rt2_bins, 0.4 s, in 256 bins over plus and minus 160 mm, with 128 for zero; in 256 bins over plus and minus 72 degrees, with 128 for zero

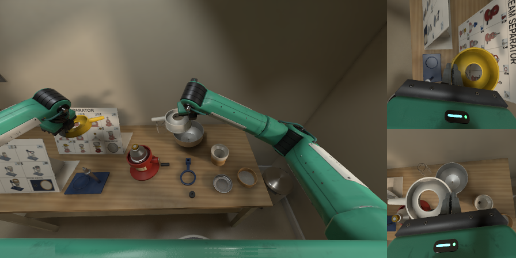R 638 18 340, 54 7 -84, 13 -99 1, 3. L 554 588 304, 10 48 -87, 98 -18 1, 4. Base. Camera 137 3 763, 70 0 -72, 1 -100 0

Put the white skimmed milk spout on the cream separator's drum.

0 99 195 127 128 128 129 254 128 128 128 128 128 128 255 128 128 128
